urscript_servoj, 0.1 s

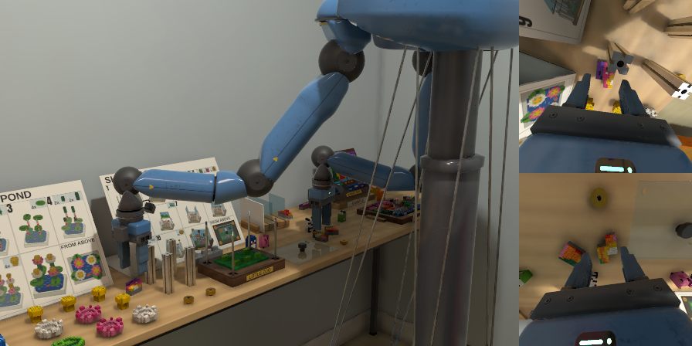R joints -36 -5 112 0 -107 25, 336 -26 53, 0 0 -100, -20 98 0, 52. L joints 52 31 66 0 -97 51, 408 637 67, -1 -1 -100, -97 -23 1, 53. Torso joints 661. Base. Camera -807 1337 603, 71 -67 -21, -69 -73 0
servoj([-0.6369, -0.0906, 1.9539, -0.0003, -1.8630, 0.4368]) # right
rq_move(113) # right
servoj([0.9085, 0.5334, 1.1520, -0.0021, -1.6946, 0.8905]) # left
rq_move(112) # left
set_torso([0.661])
set_base([0.000, 0.000, 0.0000])

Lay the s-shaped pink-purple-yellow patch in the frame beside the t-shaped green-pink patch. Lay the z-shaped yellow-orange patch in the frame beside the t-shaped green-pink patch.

servoj([-0.6371, -0.0950, 1.9325, 0.0007, -1.8354, 0.4375]) # right
servoj([0.9165, 0.5477, 1.0671, -0.0020, -1.6119, 0.9185]) # left
set_base([0.000, 0.000, 0.0001])
